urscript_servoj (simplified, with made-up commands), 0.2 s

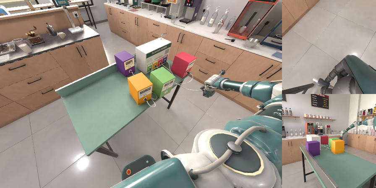R joints 67 91 -105 77 -115 44 -12, 376 -708 88, 66 -18 -73, -69 -52 -50, 3, tips 17 34 124, 16 57 126, 7 46 63, -10 43 56, -22 42 51. Torso joints 838. Base. Camera 120 -37 691, 56 -24 -80, -40 -92 0
servoj([1.1657, 1.5796, -1.8279, 1.3380, -2.0145, 0.7619, -0.2008])
rq_move(248)
set_thumb([0.017, 0.034, 0.124])
set_index([0.016, 0.057, 0.126])
set_middle([0.007, 0.046, 0.063])
set_ring([-0.010, 0.043, 0.056])
set_little([-0.022, 0.042, 0.051])
set_torso([0.838])
set_base([0.000, 0.000, 0.0000])

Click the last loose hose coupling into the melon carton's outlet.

servoj([1.1654, 1.5803, -1.8282, 1.3385, -2.0145, 0.7604, -0.2020])
rq_move(255)
set_thumb([0.017, 0.058, 0.114])
set_index([0.021, 0.032, 0.115])
set_middle([0.007, 0.045, 0.063])
set_little([-0.022, 0.042, 0.050])
